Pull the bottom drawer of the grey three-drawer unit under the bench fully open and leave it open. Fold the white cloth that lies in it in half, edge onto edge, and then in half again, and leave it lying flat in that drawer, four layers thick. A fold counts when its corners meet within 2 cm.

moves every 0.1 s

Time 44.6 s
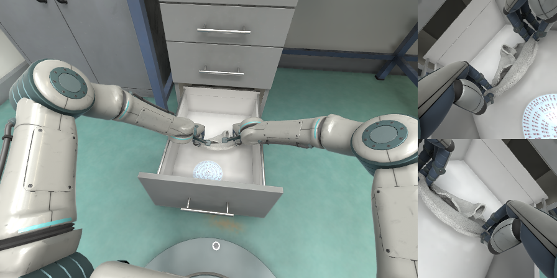C553 R532668368503600500491500600001t517543619i521559622m504558622r488554620l472556607e576565288 L490666368500600500471500404002t516457619i521439622m504442622r487443620l472442608e438553306

R498460486 L498460493500502500500
R497459484499501501500 L498459491500503500500
R497459484499501501500 L497459490
R497460484e510473484 L498459490500502501500
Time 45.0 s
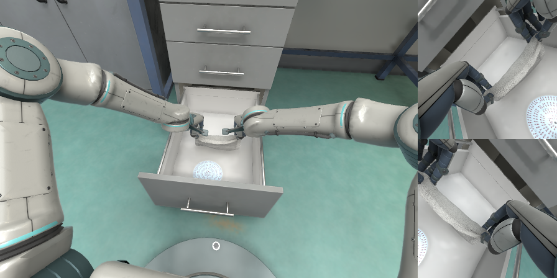C553 R531650362501600500493500600001t517543619i521559622m504558622r488554620l472556607e580551282 L489648365501600500468501405001t516457619i521439622m504442622r487443620l472442608e436538298

R497463484500501501500 L498462491500502501500e504468476
R497468486 L498467492499502500500e502475479
R498477490499501500500 L499478494499502500500e502483485
R499487495 L500487497e501491491
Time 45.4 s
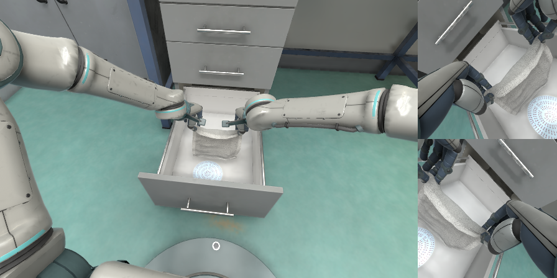C553 R529634356500600501495499600001t517543619i521559622m504557622r488554620l472556607e583542276 L489632360500600500464500407001t516457619i521439622m504442622r487443620l472442608e437527289

R500495498 Le500496496
hold
L500501500
L500500500
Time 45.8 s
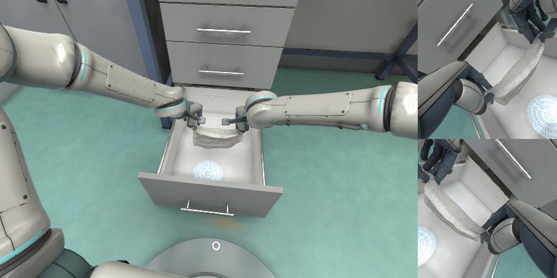C553 R529632355500600500495500600001t517543619i521559622m504557622r488554620l472556607e584541276 L489631360500600500464500407001t516457619i521439622m504442622r487443620l472442608e437526288

hold
hold
hold
hold
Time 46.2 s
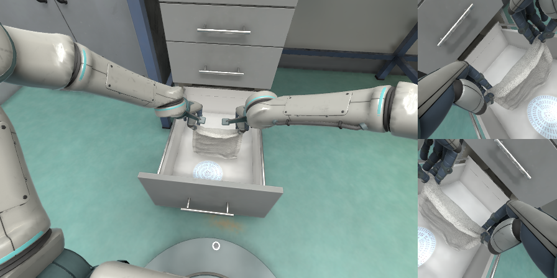C553 R529632355500600500495500600001t517542619i521559622m504557622r488554620l472556607e584541276 L489631360500600500464500407001t516457619i521439622m504442622r487443620l472442608e437526288

hold
hold
hold
hold
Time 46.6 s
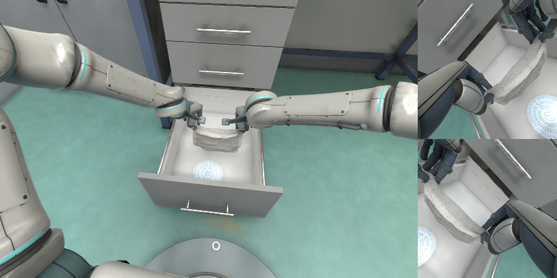C553 R529632355500600500495500600001t517542619i521559622m504557622r488554620l472556607e584541276 L489631360500600500464500407001t516457619i521439622m504442622r487443620l472442608e437526288

hold
hold
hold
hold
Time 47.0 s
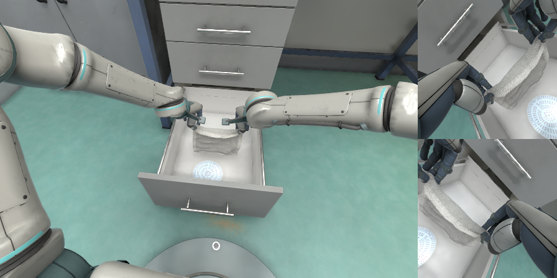C553 R529632355500600500495500600001t517542619i521559622m504557622r488554620l472556607e584541276 L489631360500600500464500407001t516457619i521439622m504442622r487443620l472442608e437526288

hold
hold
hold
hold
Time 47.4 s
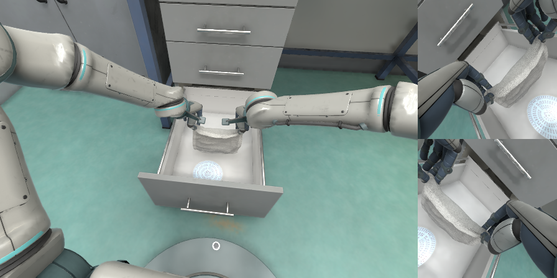C553 R529632355500600500495500600001t517542619i521559622m504557622r488554620l472556607e584541276 L489631360500600500464500407001t516457619i521439622m504442622r487443620l472442608e437526288

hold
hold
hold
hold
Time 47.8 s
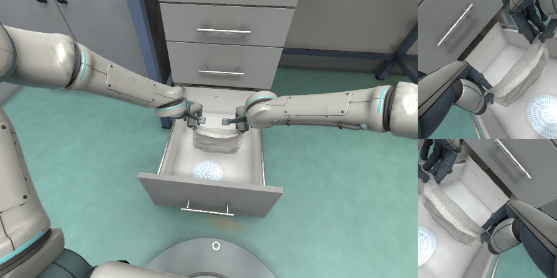C553 R529632355500600500495500600001t517542619i521559622m504557622r488554620l472556607e584541276 L489631360500600500464500407001t516457619i521439622m504442622r487443620l472442608e437526288

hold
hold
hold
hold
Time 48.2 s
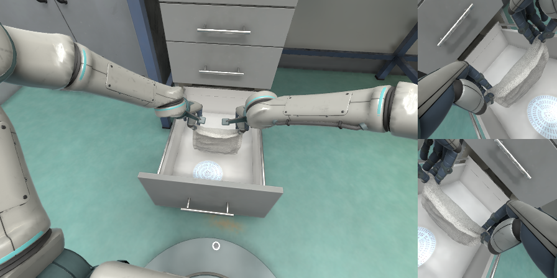C553 R529632355500600500495500600001t517542619i521559622m504557622r488554620l472556607e584541276 L489631360500600500464500407001t516457619i521439622m504442622r487443620l472442608e437526288

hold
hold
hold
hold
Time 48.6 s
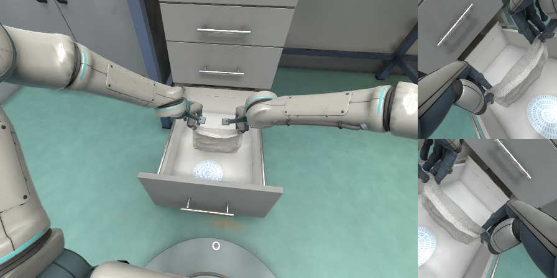C553 R529632355500600500495500600001t517543619i521559622m504557622r488554620l472556607e584541276 L489631360500600500464500407001t516457619i521439622m504442622r487443620l472442608e437526288

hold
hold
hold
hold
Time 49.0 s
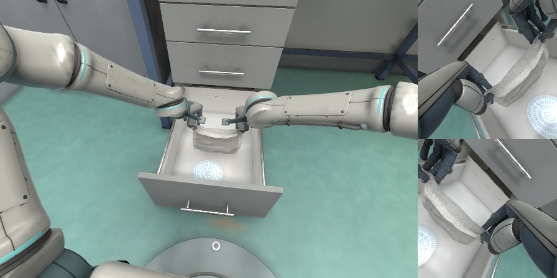C553 R529632355500600500495500600001t517542619i521559622m504557622r488554620l472556607e584541276 L489631360500600500464500407001t516457619i521439622m504442622r487443620l472442608e437526288

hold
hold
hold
R499503494 L499503494
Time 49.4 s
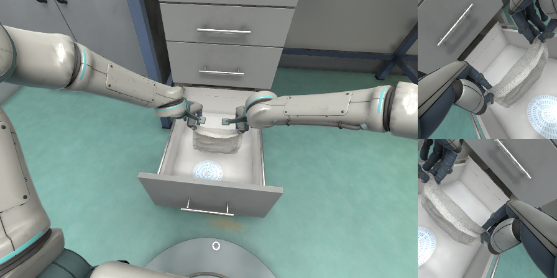C553 R529632355500600500495500600001t517543619i521559622m504557622r488554620l472556607e584541276 L489631360500600500464500407001t516457619i521439622m504442622r487443620l472442608e437526288

R499506488 L498506488
R499508483 L497508483
R498510482 L498510482
R499511498 L501511498
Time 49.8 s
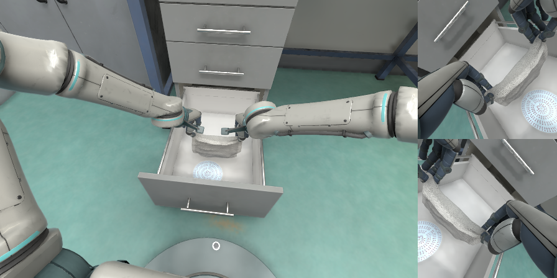C553 R528636348500600500495500600001t517543619i521559622m504557622r488554620l472556607e584540274 L488634354500600500464500407001t516457619i521439622m504442622r487443620l472442608e434526288

R502512517 L502512517
R503512531 L503512530
R504509537e492521515 L504510537
R504509539e491524516 L505509539
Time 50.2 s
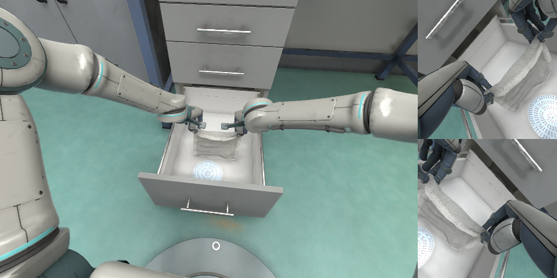C553 R530640360500600499495501600001t517542619i521559622m504557622r488554620l472556607e581546280 L489639365500600500464500407001t516457619i521439622m504442622r487443620l472442608e442531294

R504511539e489525516 L506510539
R503514536e488527515 L505514537
R504519534 L504518535
R503523528 L503523528
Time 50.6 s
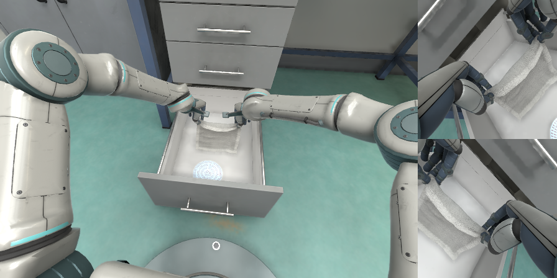C553 R531647376501600499495501600001t517542619i521559622m504557622r488554620l472556607e576558287 L491645381500600499464499407001t516457619i521439622m504442622r487443620l472442608e443544303

R502526522 L502527521
R501530515 L502530514
R501530509 L501529509e511522509
R501524505 L501523506e511516506
